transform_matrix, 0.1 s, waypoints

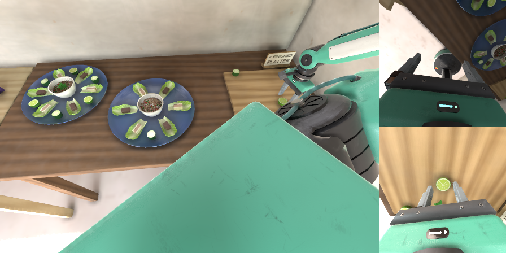R 221 -709 63, 1 0 -100, 94 -33 1, 52. L 609 202 350, 0 0 -100, 0 -100 0, 110. Head -40 58. Camera 106 -46 643, 40 -34 -85, -64 -77 0
right matrix: 0.330 0.944 0.009 0.221 0.944 -0.330 -0.004 -0.709 -0.001 0.010 -1.000 0.063; gripper: 0.052
left matrix: 1.000 0.000 -0.002 0.609 0.000 -1.000 0.001 0.202 -0.002 -0.001 -1.000 0.350; gripper: 0.110
head: -0.700 1.011

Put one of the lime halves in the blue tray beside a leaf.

right matrix: 0.330 0.944 0.009 0.221 0.944 -0.330 -0.004 -0.709 -0.001 0.010 -1.000 0.048
left matrix: 1.000 0.008 -0.002 0.609 0.008 -1.000 0.000 0.203 -0.002 0.000 -1.000 0.350
head: -0.696 1.010
